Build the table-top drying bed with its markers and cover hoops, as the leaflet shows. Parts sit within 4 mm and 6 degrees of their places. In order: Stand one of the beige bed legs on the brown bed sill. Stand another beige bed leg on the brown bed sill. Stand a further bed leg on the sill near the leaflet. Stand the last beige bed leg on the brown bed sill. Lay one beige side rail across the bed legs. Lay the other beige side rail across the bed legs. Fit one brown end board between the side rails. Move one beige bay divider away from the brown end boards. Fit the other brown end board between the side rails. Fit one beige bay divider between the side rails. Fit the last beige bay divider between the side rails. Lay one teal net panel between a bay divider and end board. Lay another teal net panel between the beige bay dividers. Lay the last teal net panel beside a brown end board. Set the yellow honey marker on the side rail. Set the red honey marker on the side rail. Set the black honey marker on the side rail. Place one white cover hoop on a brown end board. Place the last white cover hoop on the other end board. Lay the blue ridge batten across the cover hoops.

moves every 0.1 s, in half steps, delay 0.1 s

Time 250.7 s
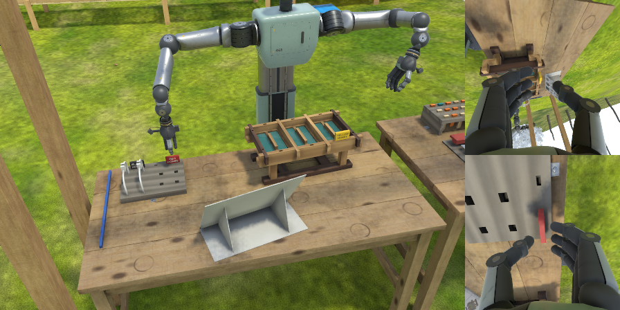C536 R404786658500600500483500598028t500476645i523522646m500522647r477522647e412672719 L675719666457582462526471408034t500527645i523475647m500475647r477475647e700671766

R496542502497500500500
R497544500t500501500i500499500m500498499r500498499
R499538502t500504500i500496500m500494499r500495499
R500528503m500494500r500495500
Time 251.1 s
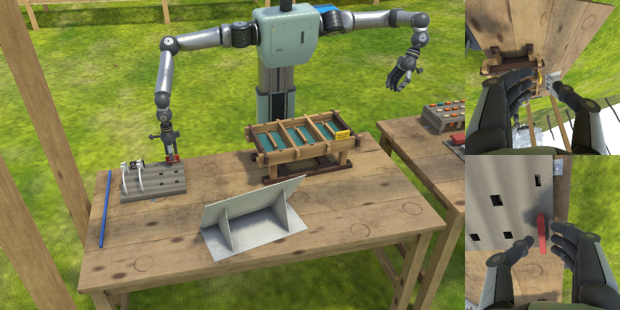C536 R404795658500600499483501598027t500477645i523521646m500521647r477521646e413673715 L675719666457582462526471408034t500527645i523475647m500475647r477475647e700671766

R500514503t500504500i500496500
Rt500504500i500496500m500496500r500496500
Rt500504500i500496500m500495500r500495500
Rt500504500i500496500m500495500
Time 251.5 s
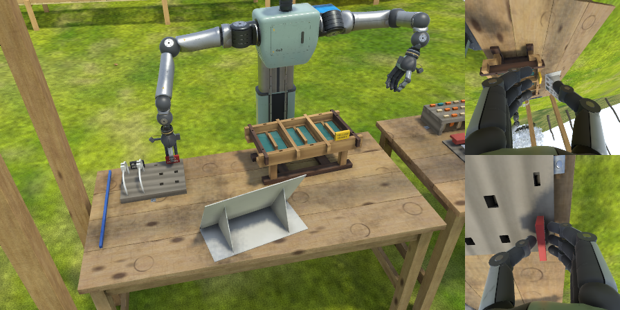C536 R404798659500600499483501598016t500481645i523516646m500515647r477516646e413673712 L675719666457582462526471408034t500527645i523475647m500475647r477475647e700671766

Rt500504500i500496500m500495500r500496500
Rt500504500i500496500m500495500r500495500
Rt500499500i500496500m500499500
Ri500495500r500495500
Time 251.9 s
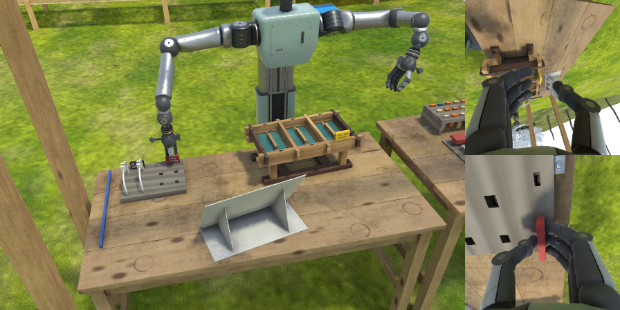C536 R404798658500600499483501598009t500484645i523512646m500511647r477511647e413673712 L675719666457582462526471408034t500527645i523475647m500475647r477475647e700671766

Rt500505498i500499499m500496498r500498499
Rt500518493i500494497m500490496r500493497
Rt500528486i500489495m500485494r500488494
Rt500530483i500486494m500483493r500485493
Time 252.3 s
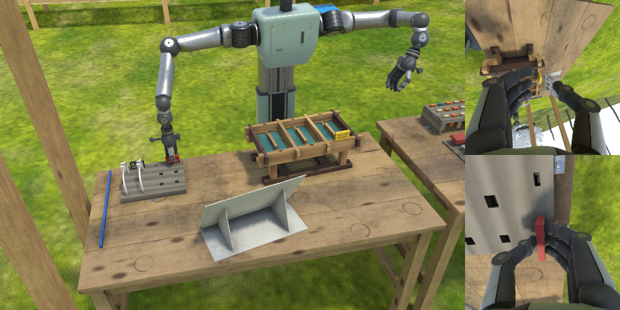C536 R404798659500600499483501598007t500485644i523511646m500510646r477510647e413673712 L675719666457582462526471408034t500527645i523475647m500475647r477475647e700671766

Ri500485493m500483492
Rt500528484m500482492r500484492
R503498500
R506498499
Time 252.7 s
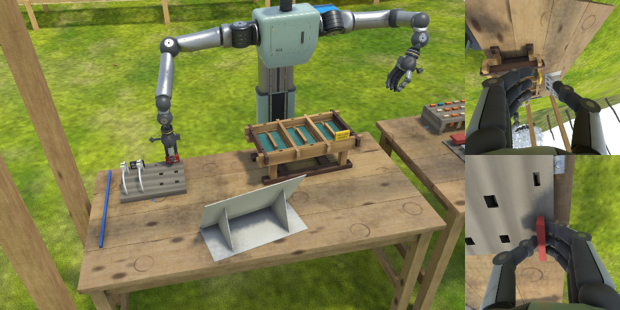C536 R404798659500600499483501598006t500487644i523511646m500510647r477509646e413673712 L675719666457582462526471408034t500527645i523475647m500475647r477475647e700671766

hold
hold
R503484500
R503468500
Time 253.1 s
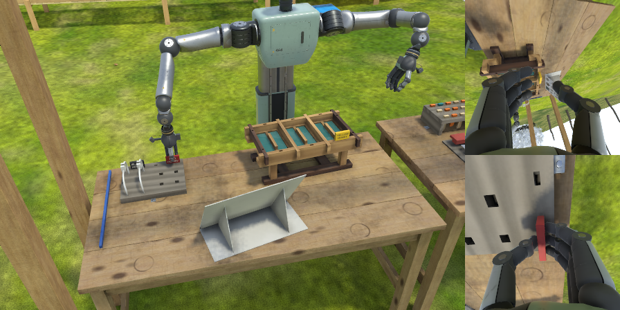C536 R404798658500600499483501598006t500486644i523511646m500510647r477510646e413673712 L675719666457582462526471408034t500527645i523475647m500475647r477475647e700671766

R502454501
R502446501
R503424502
R506406499
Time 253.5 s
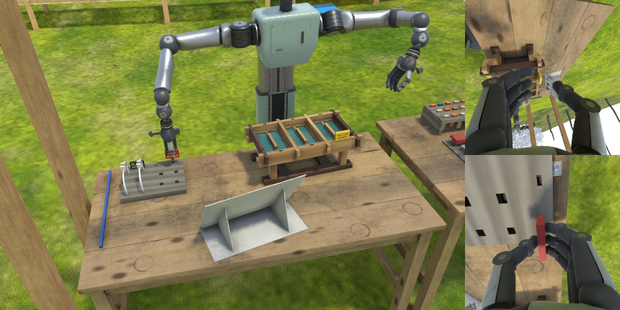C536 R404787658500600499483501598006t500487644i523511646m500510647r477509646e412672717 L675719666457582462526471408034t500527645i523475647m500475647r477475647e700671766

R522404486
R547410467
R574432447502498501500
R593454434
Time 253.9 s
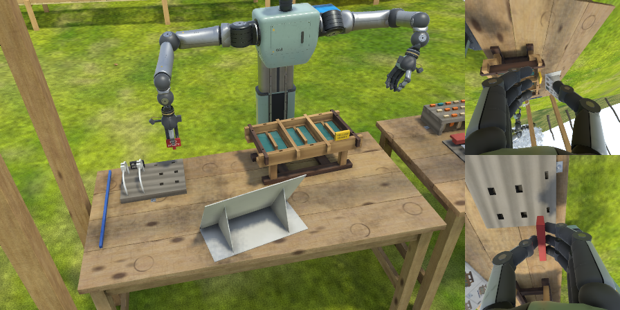C536 R411768653500600498483502598006t500487644i523511646m500510647r477509646e412671723 L675719667457582462526471408034t500527645i523475647m500475647r477475647e700671766

R602472428
R602482428
R604484429
R603484431500498500500
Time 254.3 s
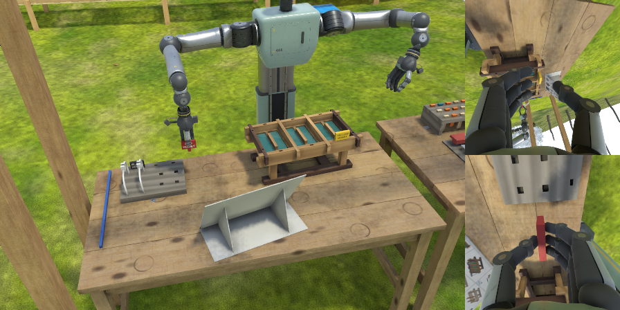C536 R433762637499600499482501598006t500487644i523511646m500510647r477509646e414670707 L675719666457582462526472408034t500527645i523475647m500475647r477475647e700671766

R604484429
R604486429
R606484430e555488402
R609484432501498498500e566470402
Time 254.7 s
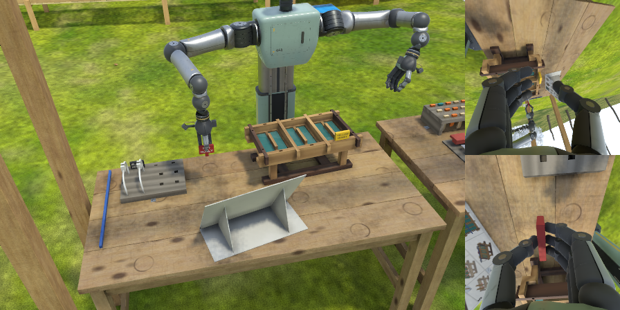C536 R456759621499600499481501598006t500487644i523511646m500510647r477509646e422670686 L675719666457582462526471408034t500527645i523475647m500475647r477475647e700671766

R610482438e580454404
R610482445e583450414
R612480452497498500500e586464423
R618480461e591470430
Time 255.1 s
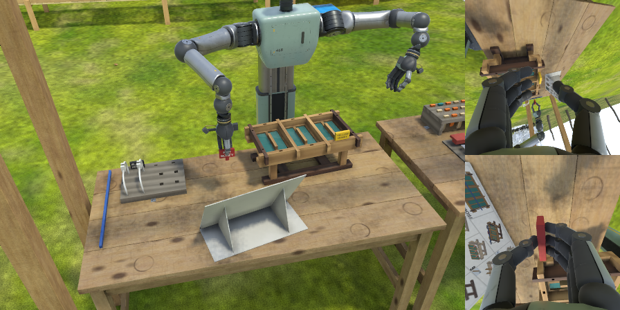C536 R481756608500600500480500598006t500487644i523511646m500510647r477509646e438661666 L676719666457582462526471408034t500527645i523475647m500475647r477475647e700671767

R620482472e591470440
R623478479e594476446
R624478494500498500500
R625478507
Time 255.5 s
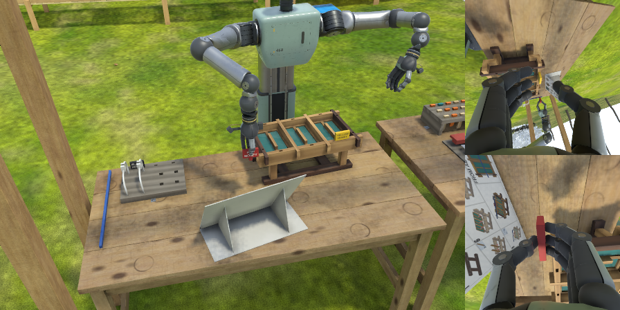C536 R508752601499600499479501598006t500487644i523511646m500510647r477509646e457655653 L676719666457582462526471408034t500527645i523475647m500475647r477475647e700671767

R620480521t500527485m500481491e587478471
R621478534e588472476
R614478546500498500500e578478484
R611480554e581476489
